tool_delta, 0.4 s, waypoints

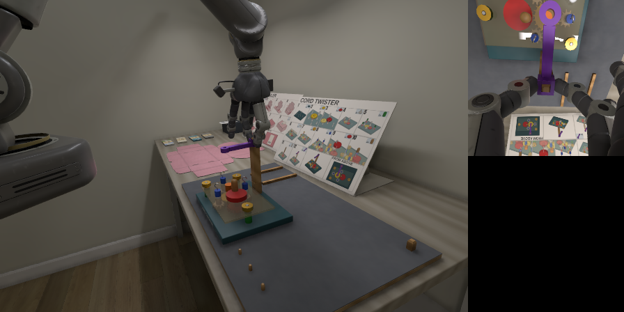R 42 168 653, 1 100 3, -39 -3 92, 18, tips 0 -22 175, 30 95 176, 0 19 178, -30 99 175. Base. Camera 374, -2 32 95, 100 8 0

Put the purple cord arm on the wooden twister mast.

R500500500500501500505t500497500i500501500m500503500r500500500 B500500500
